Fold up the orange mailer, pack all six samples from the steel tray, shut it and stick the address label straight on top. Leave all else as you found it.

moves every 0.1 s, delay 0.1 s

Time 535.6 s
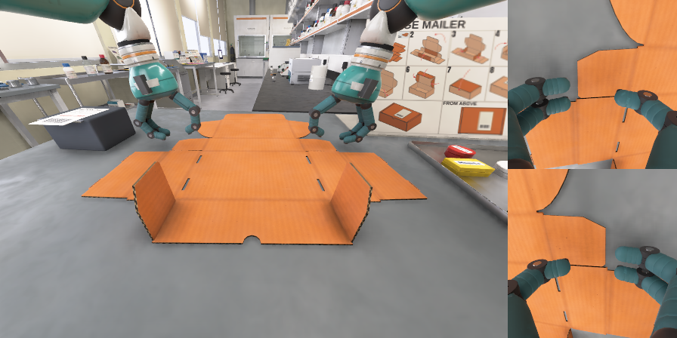C535 R548543338481598500598519498045t500468629i512531631m488531631e601468278 L460542340519598500598481498046t500532630i512470630m488469630e407476279 E500534

hold
R500502500 L501501500
R497508501 L503507500
R495514502500499500500 L505514501500499500500
R496513502 L504514501
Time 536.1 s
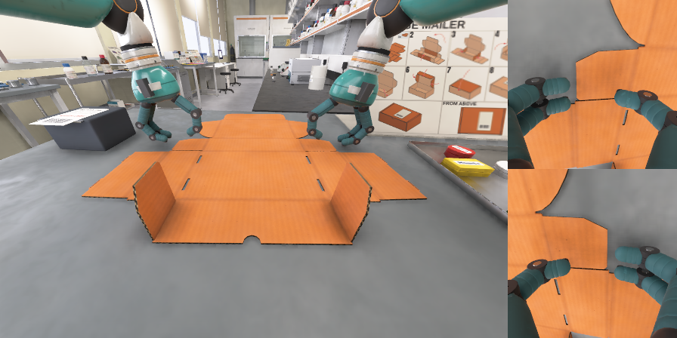C535 R547546339481598500598519499045t500468629i512531631m488531631e600470279 L461545341519598500598481499046t500532630i512470630m488469630e408478279 E500534

R499508502 L502509501
R500505500 L500505500
hold
L500501500
hold
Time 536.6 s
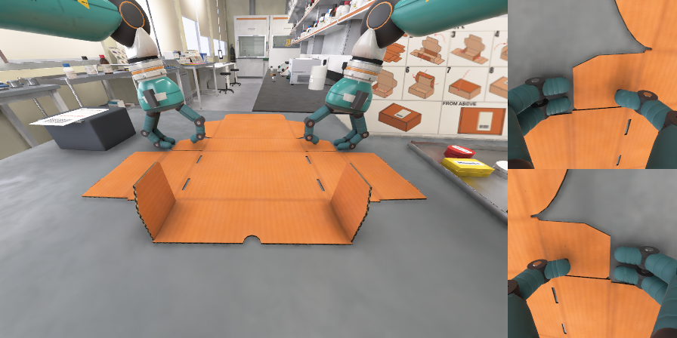C535 R547548339481598501598519499044t500468629i512530630m488530630e599471279 L462548341519598500598481499046t500532630i512470630m488470630e409479279 E500534

hold
Rm500501501 L500500501
Rm500501502
R500502499
L500501500
hold
R500502499 L500502500m500500501
R500501499
Lm500499501
Ri500501500
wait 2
R496503500500500496500m500501501 L504503501500500505500
R493504501500501491500 L507503501500500509500i500499501
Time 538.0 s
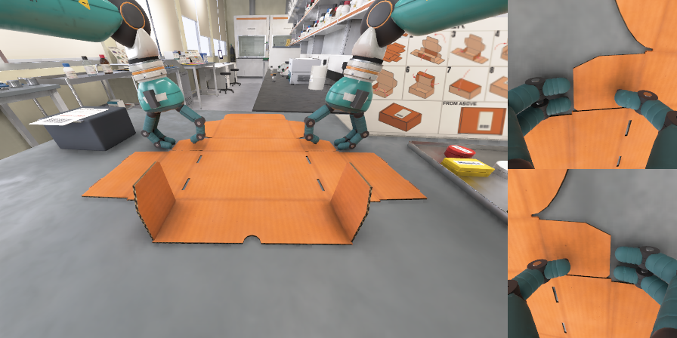C535 R547547339482598500598518499045t500468629i512531631m488530631e598470280 L462548341518598500598482499045t500532630i512470630m488470630e410479280 E500534

R491503501500501492500 L508502500500500507500
R491501500500500495500m500501501 L507501500500500505500m500499502
R493499500500500495500i500499500 L507500500500500506500m500500501
R494498500499500494500 L506498500500500507500i500502500
R494495500500500492500i500496499 L505495500500500507500i500503499m500503500
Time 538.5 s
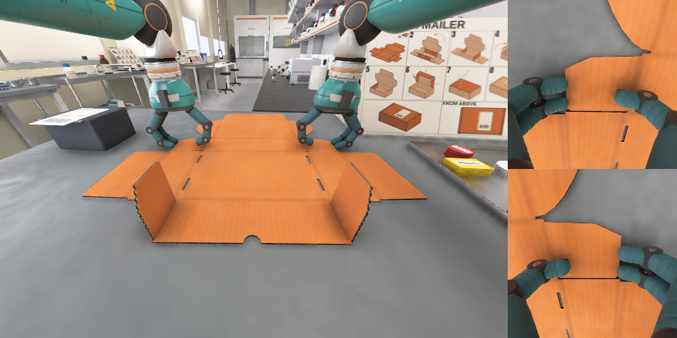C535 R544548339495600500600505499048t500468629i512534631m488534632e592469282 L464549341505600500600495499048t500532630i512467631m488466632e415477283 E500534

R494491500500500491500m500496499 L505491500500500508500m500504499
R492486500500500492500i500494498m500495499 L507486500500500508500i500505498m500505499
R490484499500500494500i500493498 L510484500500500507500i500506498
R486481499500499496500m500494498 L515481500500501505500i500507497m500507498
R482481499500499498500i500492497m500493498 L519480499
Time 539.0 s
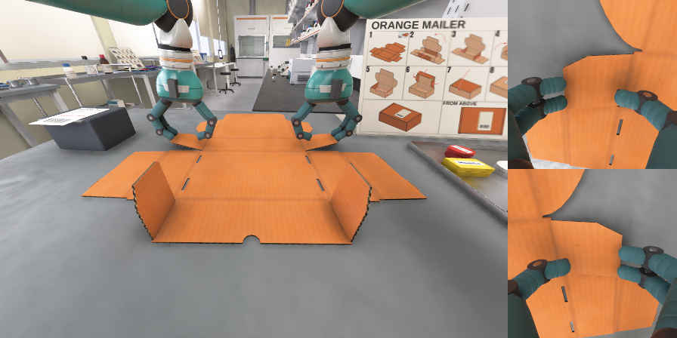C535 R542541339510599500599490498049t500469629i512534632m488534632e584463285 L466542341489599500599511500049t500532630i512466632m488465632e423472286 E500534

R477482500500500502500i500491497m500492497 L523482499500500497500i500508497m500508497
R474484500500500507500i500491497 L526485499500500493500i500508497m500509497
R471488500500499513500i500491498m500492498 L529489499500501488500i500508498m500509498
R471494499499499518500m500493499 L530494499500501482500i500507499m500508499
R474505499499499523500m500495501 L527505499499501477500m500506501
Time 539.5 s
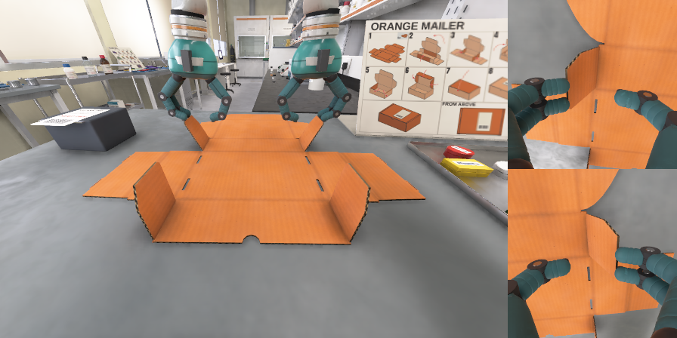C535 R532531340503600501600497499044t500469629i512529628m488529628e581460286 L476532341497600500600503499044t500532630i512471628m488470628e426469287 E500534

R478514499500499526500i500499502m500499503 L523514499499501473500i500500502m500502503
R482518500500500528500i500503504m500504505 L519519499500500472500i500496504m500497505
R482514501500500529500i500505503m500506503 L518515501500500471500i500494503m500495504
R486510501501500529500i500505502m500505501 L515510501501501471500i500495501m500495502
R491514499500500527500i500505501m500504500 L510514499500500473500m500496501
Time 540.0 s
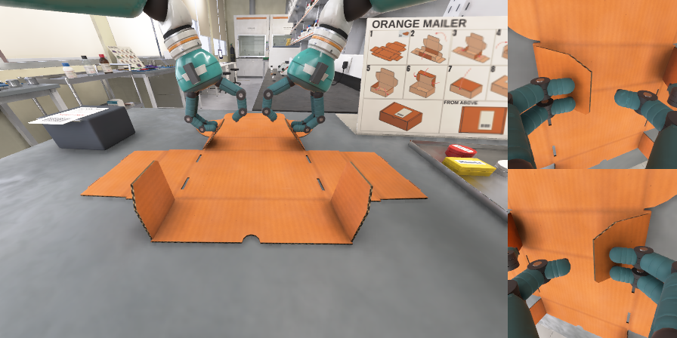C535 R518536339452588500588548500041t500469629i512526630m488528631e594477281 L491537341548588499588452499042t500532630i512473630m488473631e415484281 E500534

R496514500500500519500m500504500 L505513500500500481500m500496500
R498511501500500511500 L502510501500500489500i500499500
L501507500
R500505499
R500505499500500501500i500501500m500502501 Lm500497501
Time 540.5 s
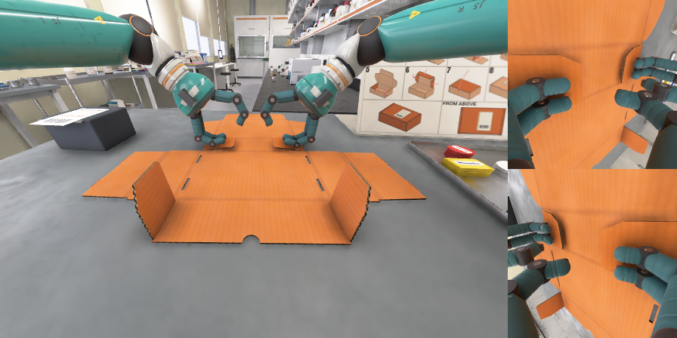C535 R515540340432573501573568500045t500468629i512530631m488531630e596485278 L493540341568573500573432499045t500532630i512470630m488470630e413492278 E500534

R500503499500500500500 L500503499500500501500
R504491499499500494500 L496492499500500506500i500499501
R510478499499500487500 L490479499500500512500
R520472496500501483500m500501501 L480472496500500516500
R527480489500501483500m500499500 L472480489499499517500m500500499
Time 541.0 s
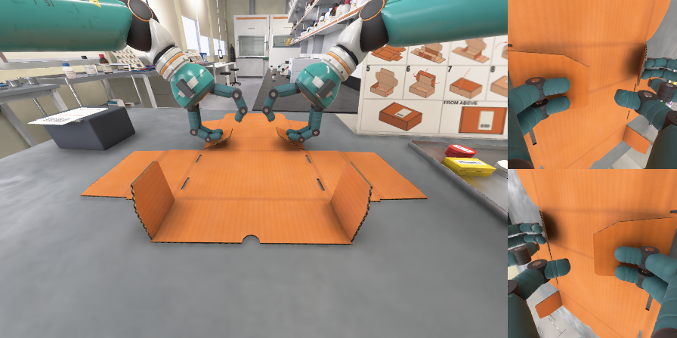C535 R519533339442581501581558499046t500468629i512531631m488532631e598475279 L489534340558582500582442499046t500532630i512469631m488468631e411483279 E500534

R526489474500500486500 L473490474499499514500m500501500
R524496461500499490500e529479484 L476496460500500510500m500501500
R529502461499500492500 L471503460500500508500m500501500
R537505468499500492500 L463506468499500507500
R543510477499500492500 L457510477498501507500
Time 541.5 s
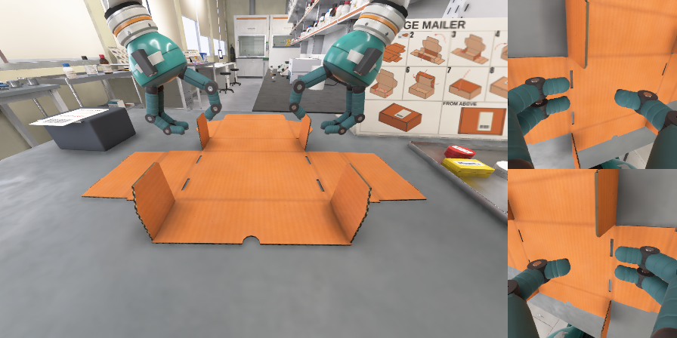C535 R533530325460592501592540499045t500468629i512531631m488531631e610466272 L475531326540592501592460499046t500532630i512469631m488469631e398477273 E500534

R547512485499500492500 L453511485499501508500
R548513487499499492500 L452512487499500508500
R547514487499499492500 L453514487499500508500
R541520489500500492500 L459521489500500508500
R532525491500500493500 L467525492500500507500
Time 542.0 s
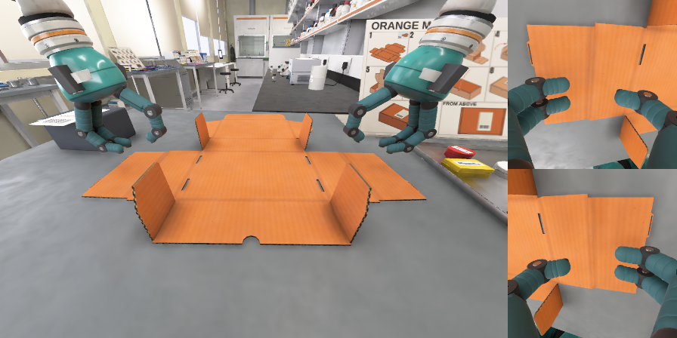C535 R561537314476597500597524499045t500468629i512531631m488531631e624463259 L447538316524597500597476499046t500532630i512469631m488469631e382474259 E500534

R518518495 L482517496499500504500
R506506499500500498500 L494506499500500502500
R501500501500500499500
R499500500
R499502500 L501501500
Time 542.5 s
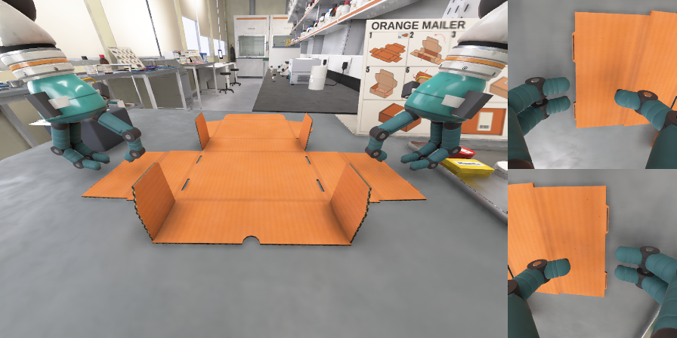C535 R568543313481598500598519499045t500468629i512531631m488531631e626464257 L440544314519598500598481499046t500532630i512469631m488469631e381475258 E500534

R496508499 L502508501
R494514498 L503514501
R496513498 L502513501
R499508499 L501508501
R500505500
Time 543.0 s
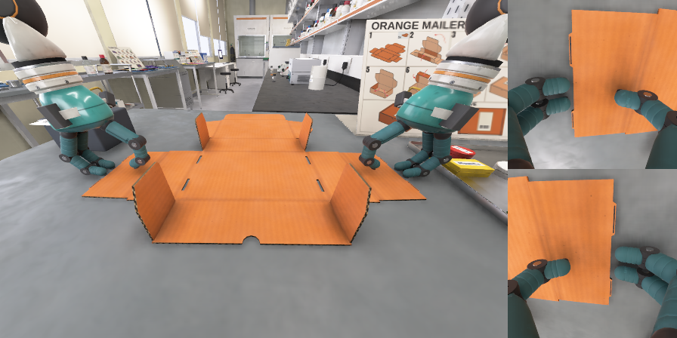C535 R566548312481598500598519499045t500468629i512531631m488531630e625467258 L441548315519598500598481499045t500532630i512470630m488470630e382477258 E500534

R500504500 L500504500
Rm500500501
hold
Li500498501
Rm500501502 Lm500498502
R498503500500500500500 L501503500499500500500
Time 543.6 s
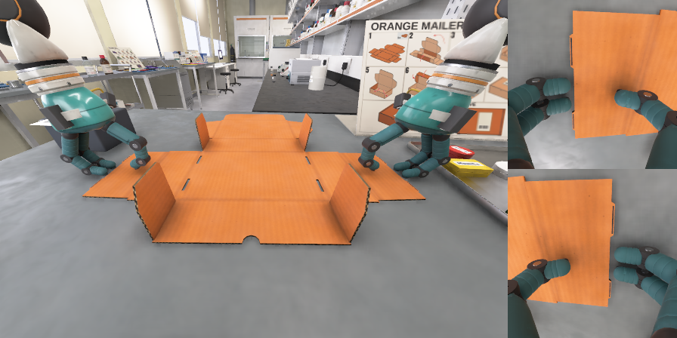C535 R566548312481598500598519499044t500468629i512530630m488530630e625467259 L441548315518598500598482499045t500532630i512471630m488470629e382477259 E500534

R495503500500500496500 L504503499499500504500i500498502m500498503
R492503500500500492500i500501501 L507502499500500508500i500498502
R491502500500501493500i500501501m500501502 L508502499500500507500i500498502
R491500500500501495500i500501501 L508501500500500504500i500499501m500499502
R493497499500500494500i500500501 L507498500500500506500
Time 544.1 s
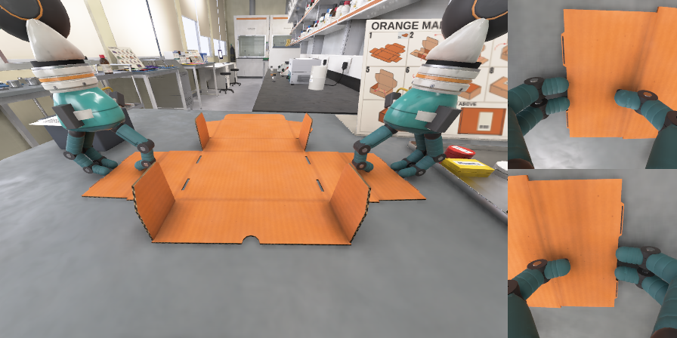C535 R564548312493600500600507498047t500468629i512533631m488533631e621466263 L443548315507600500600493499048t500532630i512467632m488467632e385477263 E500534

R494493499500500493500 L506494500500500508500
R495489501500500494500i500497500m500497500 L505490500501500506500i500503499m500503499
R494487500i500496499m500496499 L506486500i500504498m500504498
R493486499500499504500i500495498m500495498 L506486499500500496500i500505498m500506498
R493486499500499510500i500494498m500494498 L507486499499501490500i500506498m500507498
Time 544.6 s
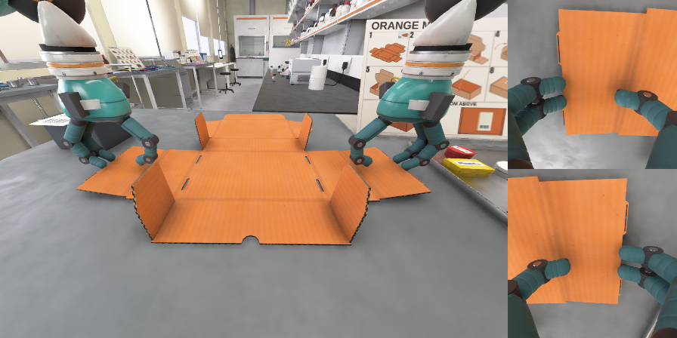C535 R562542312499600500600501499049t500469629i512535632m488535633e618464265 L445543315501600500600499499050t500532630i512465632m488464633e388474265 E500534

R492484499500500517500i500492497m500492497 L509484499499501483500i500507497m500508497
R491483499500500522500 L511483499500500478500i500508497m500509497
R489483499500499524500i500491497m500491497 L512483499500500476500i500509497m500510497
R487485499500499524500i500491497m500491497 L514485499500501475500i500510497m500511497
R486488499500499524500m500491498 L515489499499501475500i500509498m500511498
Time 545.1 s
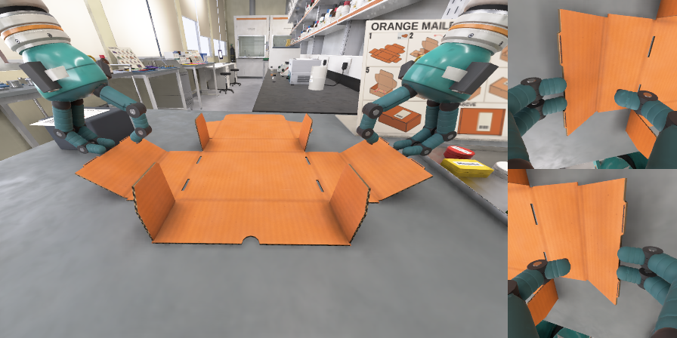C535 R558533312463593501593537499045t500468629i512531629m488531629e627463255 L448533315536593500593464499047t500532630i512469629m488468629e380474257 E500534

R487493499499499524500i500494500m500493500 L515493499499501476500
R490501499499499523500m500497502 L512502499500501478500
R492510499500500520500i500500502m500500503 L509510499500500480500i500499503m500500503
R493517499500500514500i500504504m500504504 L507517499499500486500i500495505m500497505
R491519499499500508500i500508506m500508506 L508519499499500492500i500491506m500492506
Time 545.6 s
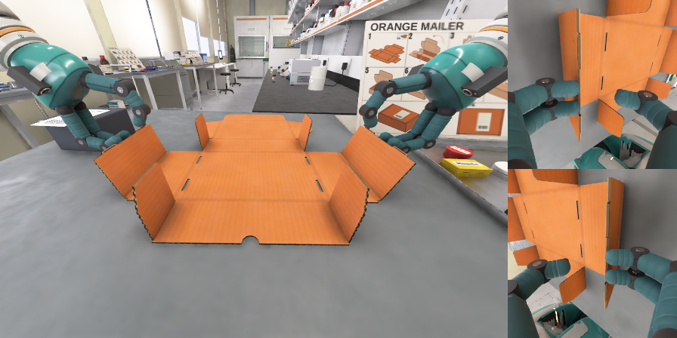C535 R553533312433575500575567499038t500469629i512524629m488524629e631472250 L454534314566575498575434499039t500532630i512476629m488476629e377482251 E500534

R488494502501500505500i500507503m500506503 L512494502i500494502m500494503
R484474500i500505502m500505502e498487504 L516475499501500498500m500495502
R477468499 L522468499i500497500m500496501
R471470500 L528470499
R465475500i500500499m500500499 L535475500
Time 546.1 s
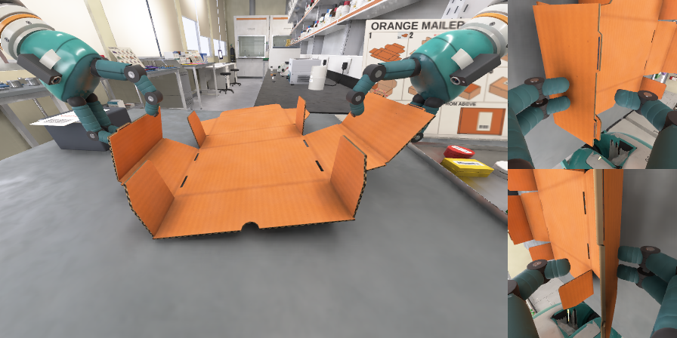C535 R545524312430572501572570499047t500468629i512532632m488533632e630469252 L462524314569572500572431499047t500532630i512468631m488468632e378481253 E500534

R462481500m500499499 L538482500i500501500
R459490500i500499499m500498499 L540491500m500501500
R458496501 L541498500
R461503501i500498499m500497499 L538504500e519503519
R468508501 L532508500
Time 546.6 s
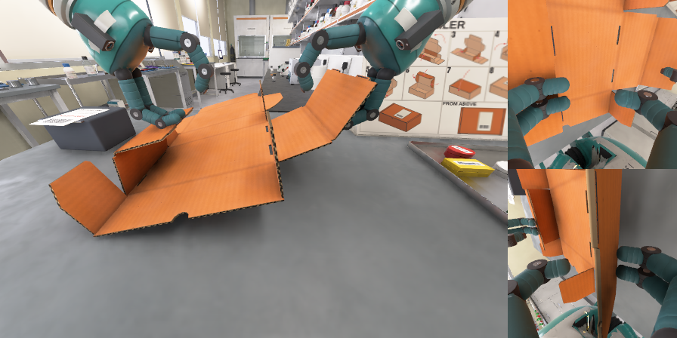C535 R523517312430572500572570499047t500468629i512532631m488532632e622467262 L484517314569572499572431499046t500532630i512469631m488469631e386480263 E500534

R481506500 L519507500m500501499
R497501500500501499500 L503501500500499501500
R516492500500501492500 L483491500500499508500
R532485500500500485500m500501500 L468485500500500515500
R542486499500500482500e508469491 L458487500500500517500
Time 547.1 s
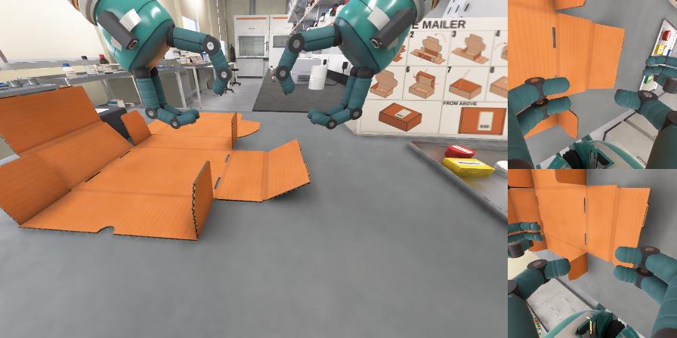C535 R524515312439579501579561499045t500468629i512531631m488530631e618463265 L483516314561580499580439499046t500532630i512469631m488470631e389474267 E500534

R545492499500500482500e508473490 L455492500500499518500
R536485500500500482500 L464484500500499519500
R522479498500500482500t500506500i500496500m500496500 L478478498501500518500t500498500i500504500m500504500
R507493487504501485500t500513500i500488500m500488500 L493493487505500514500t500490500i500512500m500512500
R495513475509502488500t500512500i500488500m500488500 L504513475509499511500t500487500i500512500m500512500
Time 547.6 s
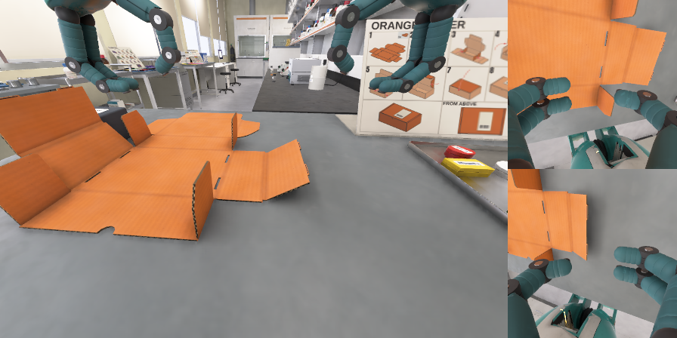C535 R540509311465594502594535499040t500472629i512528631m488529631e619452263 L467509313535594502594465498042t500531630i512471631m488472631e387463266 E500534

R490521470512502490500t500500499i500499499m500499499 L509521470511498510500t500498499i500501499m500501499
R489521470512502491500t500504497i500496497m500496497 L509522469512498509500t500494496i500504497m500504497
R490522470512502492500t500499500i500496500m500496500 L509523469512499508500t500501500i500504500m500503500
R490522470512502492500t500501501i500496501m500496501 L509523470511499508500t500499501i500504501
R490522470511502491500t500500501i500500501m500500501 L509522470511498509500t500498501i500503501e515510514
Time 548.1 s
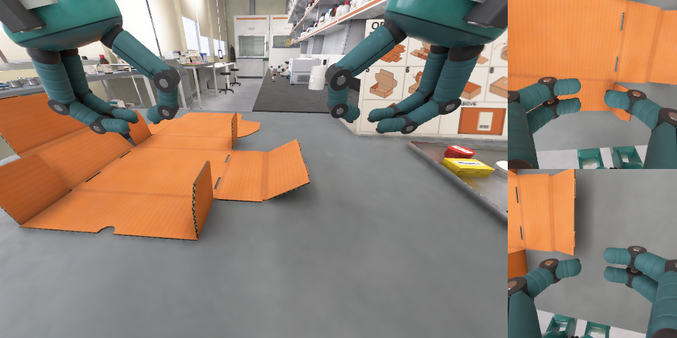C535 R535521293485595526599515502022t500479629i512518630m488518630e617451266 L471522296516595526599485496023t500522629i512482630m488482630e388465267 E500534

R491520473511502492500t500507497i500495498m500495498 L508520472511498508500t500496499i500503499m500503499e520512517
R494511484507501495500t500502500i500499500m500499500 L505511483507499505500t500489495i500508496m500508496e514509511
R498504495t500503499i500497499m500496499 L502504495t500499500i500502500m500501500
Rt500507497i500493497m500493497 Lt500496499i500504499m500504499
Rt500499501i500501501m500501501 Lt500504503i500496502m500496502
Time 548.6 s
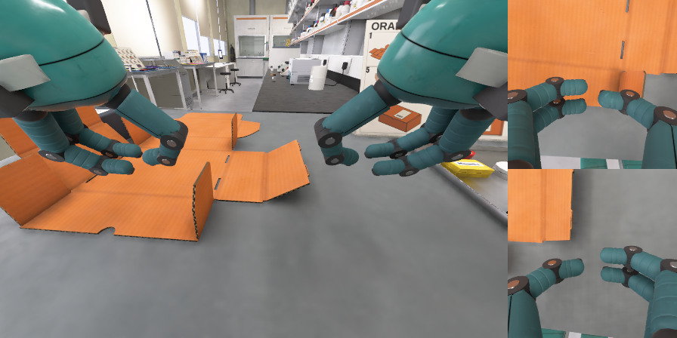C535 R533527286493593536600507502012t500485627i512514629m488514629e610455272 L473527288508593536600493496012t500515628i512487629m488486629e394469271 E500534

R500500500 Lm500497502
hold
R488500500499501500500 L488500501498501500500
R467500501496501501500t500499501e467501522 L468500503496501500500
R452500502493502501500e452501527 L453500505494502500500
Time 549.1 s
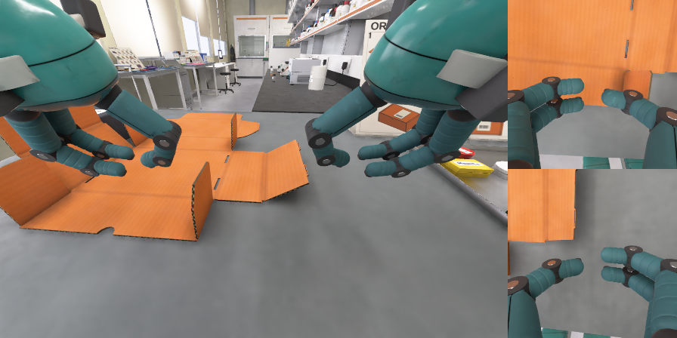C535 R526527286493594533600508500017t500482629i512517630m488517630e603455277 L467527289508594533600494496018t500518630i512483630m488484631e387466266 E500534

R448500502493502500500 L448499505493502500500
R448499502493502500500 L449499505493502500500
R450500501493502500500 L451500505493502500500
R449500501493502501500 L451499506493502500500
R449500502493502501500 L450499506493502501500
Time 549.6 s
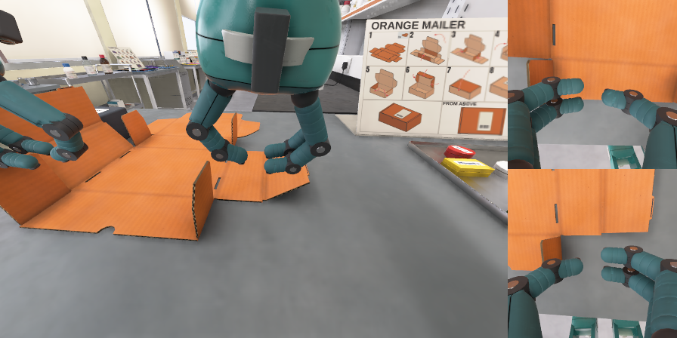C535 R498527287494598520600507495018t500482630i512517630m488517630e574458287 L439527292509598520599493492018t500518630i512483630m488484631e370455241 E500534

R461500502495502501500 L461500505495502501500
R482500501 L482500502497501500500
hold
hold
R501500500500500500500
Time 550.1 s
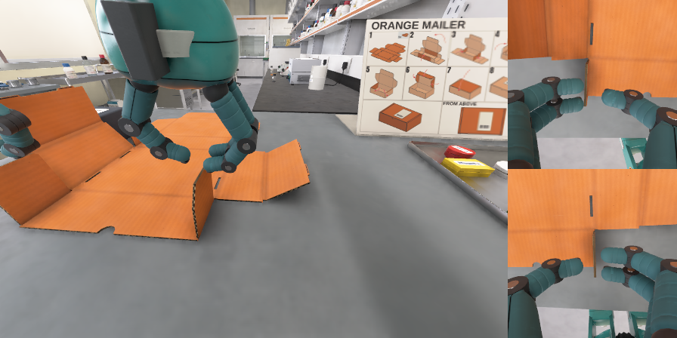C535 R488527287494598516599507493018t500482630i512517630m488517630e565460288 L429527293508599515599493491018t500518630i512483630m488484631e368452235 E500534

hold
hold
R500510500 L499510500500500501500
R500520499 L498520500501500503500
R499525499 L497525500500500503500
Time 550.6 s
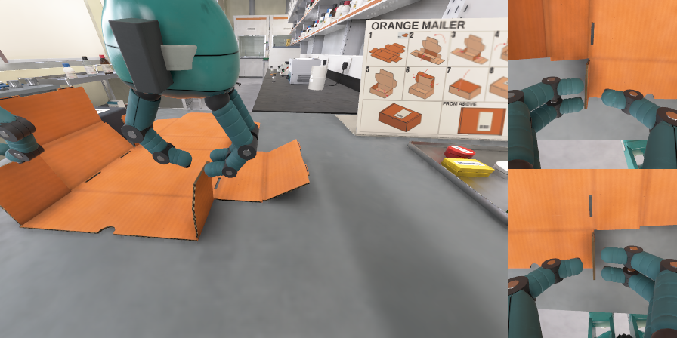C535 R488531287494599516600507493018t500482630i512517630m488517630e565462288 L428531293506599515599495491018t500518630i512483630m488484631e369455237 E500534

R498522499 L496523500500500503500
R499514499 L498513500
L500504500e501498502
L500500500
Rt500505500i500496500m500496500 Lt500495500i500504500m500504500
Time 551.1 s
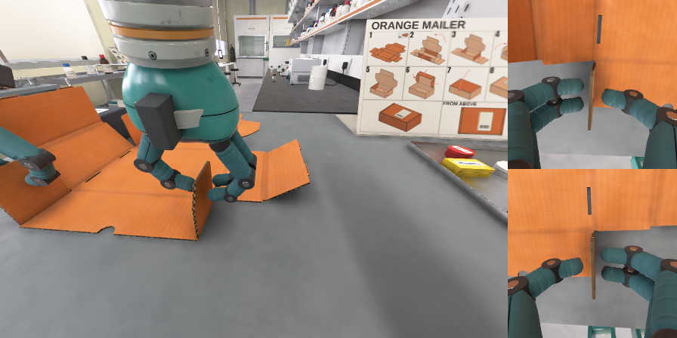C535 R487537287494599516600507493018t500482630i512517630m488517630e564466288 L427538293504599515600498491018t500518630i512483630m488484631e369457238 E500534

Ri500495500m500495500 Lt500494500m500505500
Rt500505500m500495500 Li500505500m500505500
Rt500504500i500495500m500495500 Lt500496500i500505500m500505500
Rt500503500i500495500m500495500 Lt500497500i500505500m500505500
Rt500503500i500495500m500495500 Lt500497500i500505500m500505500
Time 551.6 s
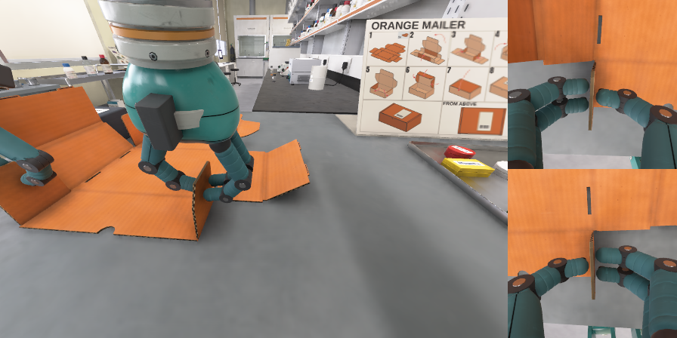C535 R487537287494599516600507493004t500488630i512510630m488510631e564466288 L427538293504599515600498491004t500511630i512490630m488491631e369457238 E500534

Rt500504500i500495500m500495500 Lt500496500i500505500m500505500
Rt500504500i500496500m500496500 Lt500498500i500505500
Rt500505496i500496497m500496497 Lt500495495i500504497m500505496
Rt500511490i500491493m500491493 Lt500488491i500508494m500510493
Rt500516486i500487490m500487490 Lt500484486i500512490m500513490
Rt500515489i500488492 Lt500485488i500511492m500512492
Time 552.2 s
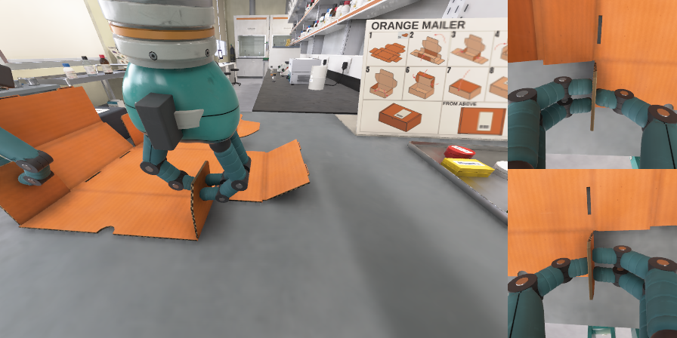C535 R487537287494599516600507493000t500491629i512507630m488506630e564466288 L427538293504599515600498491000t500509629i512494630m488494630e369457238 E500534

R502500500t500516489i500486492m500486492 L503500500t500484489i500513493m500514492
R514500499500499501500 L515500498500499500500
R528500499500498501500 L528500497i500513492
R535500499500498500500e534494496 L535500497500498500500
R535500499e534493495 L535500497
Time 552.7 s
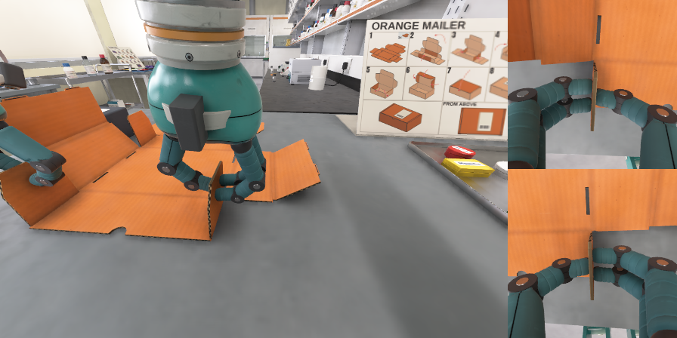C535 R495537286493598516600508494000t500492629i512507630m488506630e574465287 L435538292504599515600498492000t500509629i512494630m488494630e372461246 E500534

R534500499500498500500 L534500496500499500500
R534501499 L534501496500498500500
R535500499500498500500 L534500497
R535500499 L534500497500499500500
R534500499500498499500 L534500496500499500500
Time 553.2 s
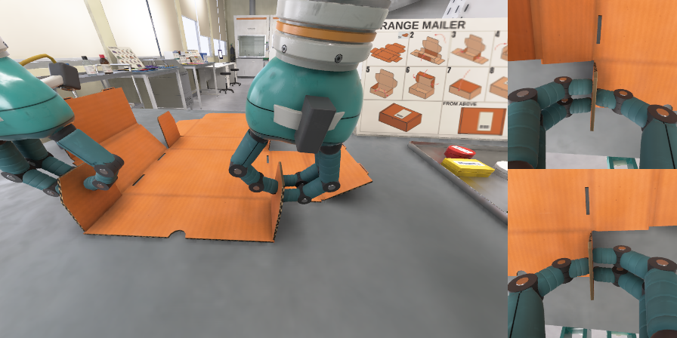C535 R513537286493598516600508497000t500492629i512506630m488506630e590463283 L452538290503599515600498495000t500509629i512494630m488494630e380467258 E500534

R534500499 L534501496501498500500e526509526
R535500499 L534501497
R533501499500498500500t500512491i500489493m500489493 L532500497500499500500t500488491i500510494m500511493
R520501499t500504497i500496498m500496498 L519500498t500496497i500504498m500504498
Rt500499500i500501500m500501500 L506500500t500501500i500499500m500499500
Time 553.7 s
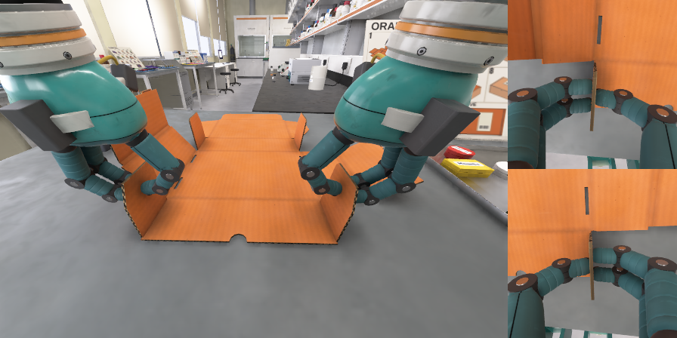C535 R532538285492598516600508500000t500491629i512506630m488506630e610461272 L472538287502599516600498498000t500509629i512494630m488494630e396473273 E500534

Rt500498500i500502500m500502500 Lt500502500i500498500m500498500
Rt500497500i500503500m500504500 Lt500503500i500496500m500497500
Rt500496500i500504500m500504500 Lt500504500i500496500m500496500
Rt500492500i500509500m500509500 Lt500508500i500491500m500491500
Rt500494500 Lt500506500i500493500
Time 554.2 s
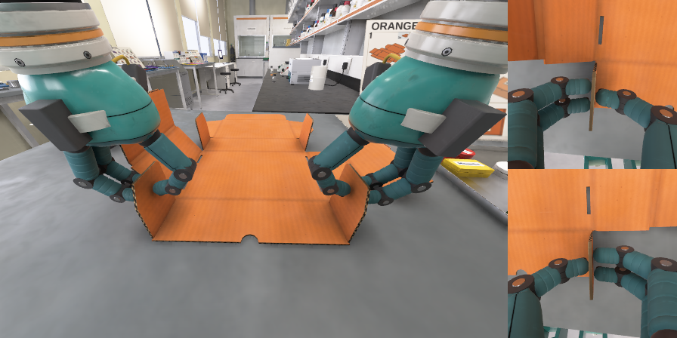C535 R533538285492598516600508500007t500487629i512511631m488510631e610461272 L473538287502599516600498498007t500514629i512490630m488490631e396473273 E500534

Ri500505500 Lt500503500
hold
R500497500t500498500i500503500m500503500 L500497500
R501480500t500489501i500511500m500511500e501483498 L502478501
R503464502t500487501i500513500m500513500 L505460504500500499500
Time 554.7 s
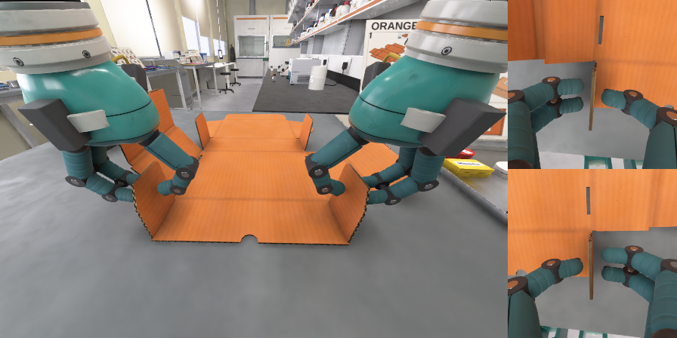C535 R533536285492598516600508500021t500481629i512518631m488518631e610458272 L473536287502599515600498498018t500518629i512484630m488483631e396471273 E500534

R513467510499500500500 L516467516498500497500
R525479519497500500500 L527485530496500496500
R532492526496500500500 L535498538495500494500
R535501528495500500500 L536504540495500493500
R536506529495500500500t500500499 L535509539495501492500
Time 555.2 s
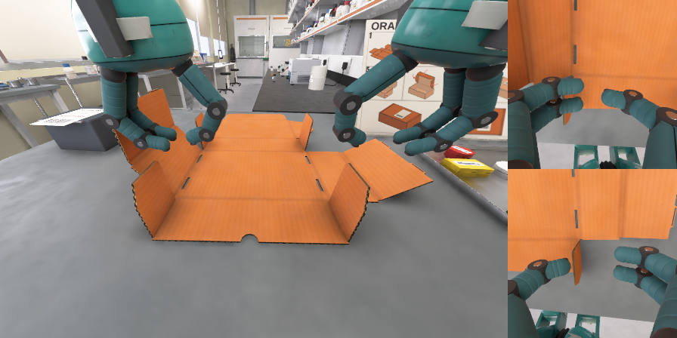C535 R544524294492599512600508500045t500468630i512530631m488530631e619451263 L486525301510599509599490498018t500518629i512483630m488483631e408469280 E500534

R535505529496500500500 L532514536496501492500
R535506528496500500500 L522529524496501492500
R534509527496500500500 L511540513496501493500
R525521521496500500500 L502530505498500495500
R515530513496500500500e496512506 L500511501
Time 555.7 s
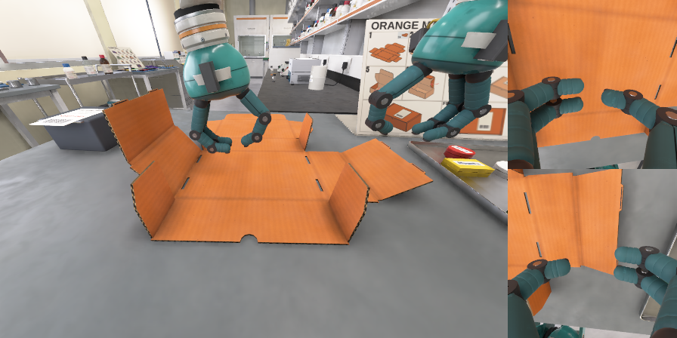C535 R561528308491600504600509499045t500468629i512530631m488530631e623453259 L498537313522597500597478498018t500518629i512483630m488483631e416478282 E500534

R507522505
R501508501
hold
hold
hold
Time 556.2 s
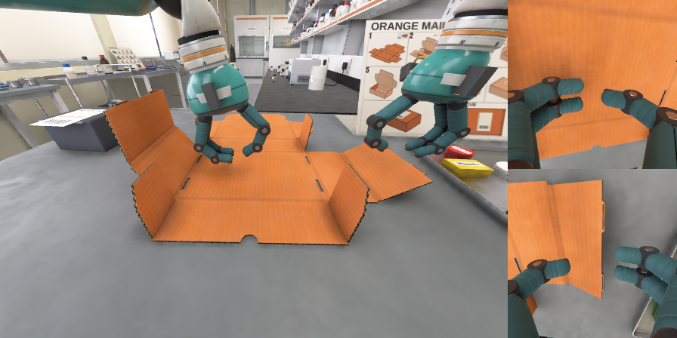C535 R565537311491600500600509499045t500468629i512530631m488530631e622457261 L498540314524597500597476499018t500518629i512483630m488483631e416480282 E500534

hold
R502514501500500504500 L503510499500501500500
R501527501500501508500 L505520499
R491523500500501509500 L504520499
R480508500500500510500 L501513500
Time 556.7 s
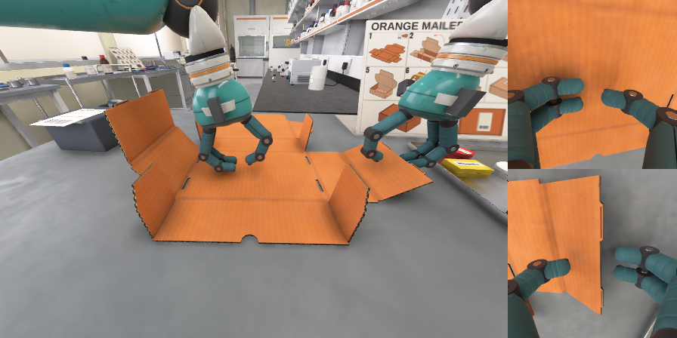C535 R564544312482598501598518498045t500468629i512530631m488530631e623462260 L500547313524597500597476498018t500518629i512483630m488483631e417484281 E500534

R481496500500500513500 L500506500
R489490500500500515500
R496493500500500510500 L500503500
R499497500 Li500499501
hold
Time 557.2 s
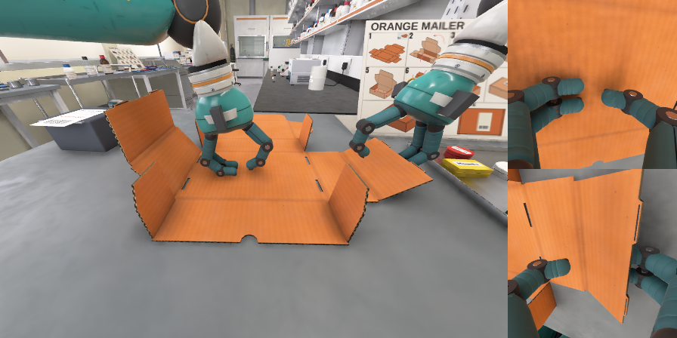C535 R558542312464593501593536498045t500468629i512531631m488530631e626464257 L500548313524597500597476498017t500518629i512484630m488484630e417484282 E500534

Lm500499502
Lm500498502
hold
R498495501500500506500 L500504500
R495486500500499516500 L500506500i500498501m500498502
R495483500501499520500 L500507500
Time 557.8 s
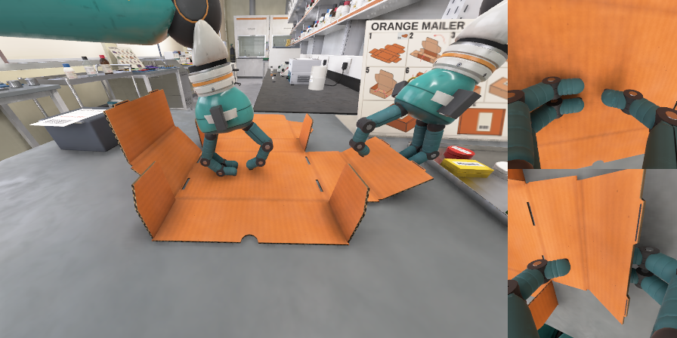C535 R557541312461592501592539498045t500468629i512531631m488530631e626464256 L500547313524597500597476498017t500518629i512484630m488484630e418484282 E500534

R495486501501500517500
R494490501500500513500 L500507500m500497503
R494491501500500512500 Li500498502
R494497501500500510500
R494507501500500507500 Li500497502m500497504
